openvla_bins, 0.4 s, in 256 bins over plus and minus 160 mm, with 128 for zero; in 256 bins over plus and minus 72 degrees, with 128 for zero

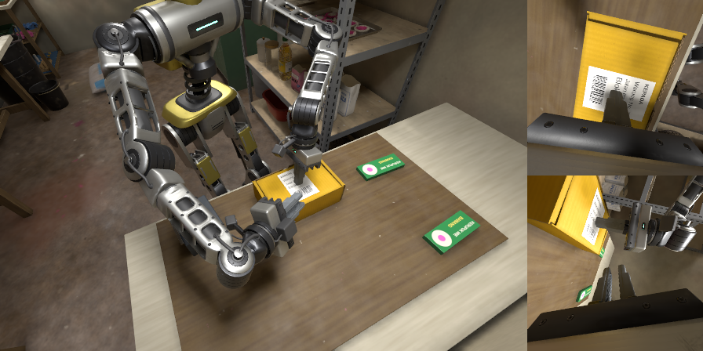R 77 60 556, 61 -46 65, -28 -89 -36, 13. L 101 13 705, -1 78 62, -43 -56 70, 0. Base. Camera 662, -7 -64 -77

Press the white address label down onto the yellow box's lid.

128 128 128 128 128 128 31 140 146 111 128 128 128 0 128 128 128
